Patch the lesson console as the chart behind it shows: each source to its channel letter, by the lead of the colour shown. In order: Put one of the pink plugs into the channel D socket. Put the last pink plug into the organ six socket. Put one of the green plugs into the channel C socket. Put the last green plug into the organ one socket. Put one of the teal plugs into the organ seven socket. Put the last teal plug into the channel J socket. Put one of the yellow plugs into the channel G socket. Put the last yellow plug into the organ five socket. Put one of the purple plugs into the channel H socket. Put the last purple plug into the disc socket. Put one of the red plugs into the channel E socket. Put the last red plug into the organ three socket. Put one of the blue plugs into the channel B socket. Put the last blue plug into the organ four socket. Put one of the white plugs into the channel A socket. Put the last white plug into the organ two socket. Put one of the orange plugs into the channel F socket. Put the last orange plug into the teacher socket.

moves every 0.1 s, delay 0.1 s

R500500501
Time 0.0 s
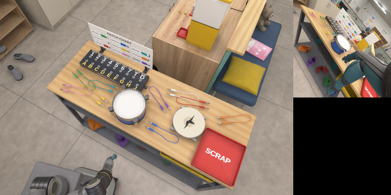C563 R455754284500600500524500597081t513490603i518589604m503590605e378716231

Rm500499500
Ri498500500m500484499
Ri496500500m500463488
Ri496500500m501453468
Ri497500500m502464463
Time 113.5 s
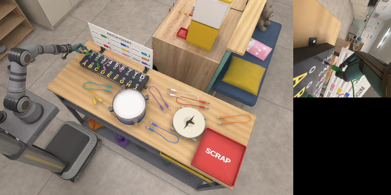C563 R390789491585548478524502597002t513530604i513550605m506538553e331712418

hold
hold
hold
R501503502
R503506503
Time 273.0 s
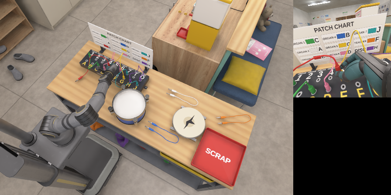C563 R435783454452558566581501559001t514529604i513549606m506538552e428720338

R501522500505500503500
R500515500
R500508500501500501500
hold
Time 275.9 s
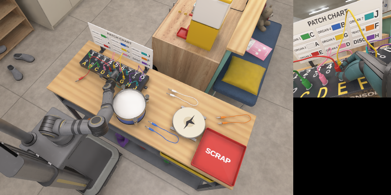C563 R435796454448547571581500559003t513528604i513549606m506538552e437745333

Rt501513496i502488496
Rt500504499i500496499
Rt499499500i499501500
Rt500498500i500501500
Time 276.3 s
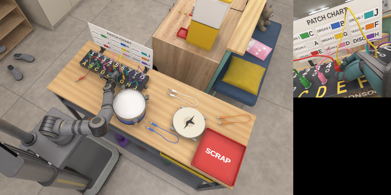C563 R435797455448547572581500559003t514528604i513549606m506538552e437747333

Rt500498500i500502500
Rt500498500i500502500
Rt499497500i499504500
Rm500500502
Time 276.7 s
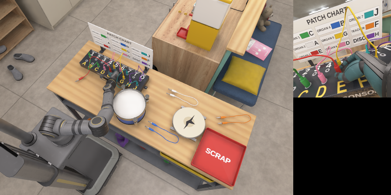C563 R435798455448547571581500559007t513525604i513552606m506538552e437747333

Rt500499500m500498503
Ri500501499m500500504
R500499500499500499500m500498505
R499493500493500495500m500500506
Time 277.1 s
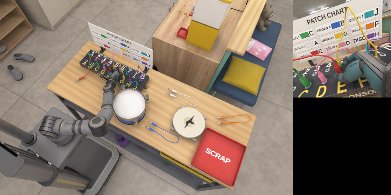C563 R435798455448547571581500559010t513523604i512555606m506536555e437747333

R498486501487500491500
R498480501482500487500
R498479502480500486500m499500502
R499483502479500485500m499500502
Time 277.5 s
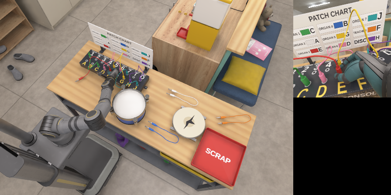C563 R435795454452558565581501559010t513523604i513555605m506536561e433731339

R499488502480500485500
R499492502480500485500m500501501
R500494502480500485500
R500494503480501485500
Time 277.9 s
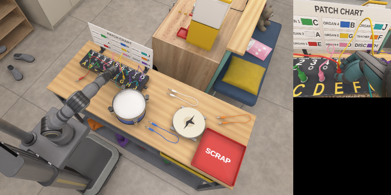C563 R434792454463579549580501559010t513523604i513555605m505536562e416710353

R500493504481501485500
R499493504481500485500
R499494504481500485500t500503500i500498500
R499495503480500484500t499505500i500496500
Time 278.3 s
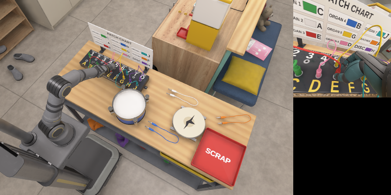C563 R434792455476592531581501559010t513523604i513555605m505537563e395702368

R499496503481500485500
R500497502485500488500t500505500i501496500
Ri500496500
Rt500503499i500498499
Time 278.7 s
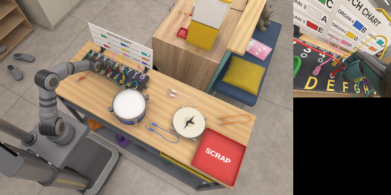C563 R434791455491599511581501559003t512528605i513551605m505537563e379705378

R501501499t501511496i501490496m500500498
R500505499t500502499i500498499m500500499
R500511499t501511496i502490497m500500498
R500516500t502519492i503482492m500500497
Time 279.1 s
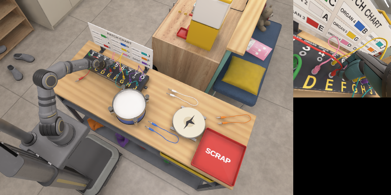C563 R434791455494600508581500559000t513532603i514548604m505537562e377705379

R501521500t503523489i504478489
R500524500m500500497
R499525500m500500497
R499519500
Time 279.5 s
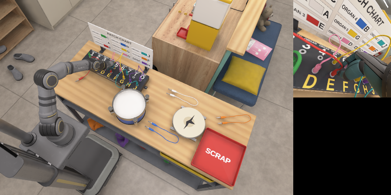C563 R435794455494599508581499559000t511534603i515546604m505537559e377707381

Rm500500497
Rt508514493i503484492
Rt507511495i502487494m500500498
Rm500500498
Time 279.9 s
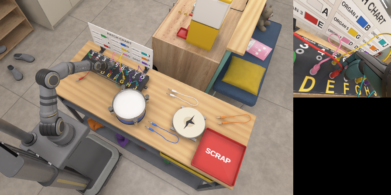C563 R436795456495599510581498558000t508543599i515540601m505537555e378708382

hold
R494511497t507510495i502488494m500501498
R494503497i502488495
R494499497t507507497i501491496m500501500
R494499497t506496501i499500500m500500503
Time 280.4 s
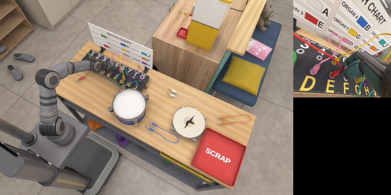C563 R436795456495599509581499559000t508543599i515541602m505538553e378708381

R495498499t505483505i497511502m500499506
R496495499t503478505i495515502m500498507
R497489499t505476505i497512502m500499507
R497480500t506478503m500499503
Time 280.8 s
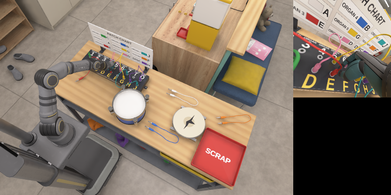C563 R435794455494600508581500559002t510530603i514553605m505537559e377707381

R500472500t502492501m500500502
R500467499t499500500
R500470500t499504500
hold
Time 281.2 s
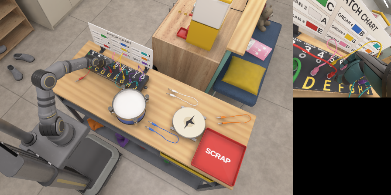C563 R434785455494600508581500559015t513519604i513557605m505536562e376704377

R501491500
hold
hold
hold
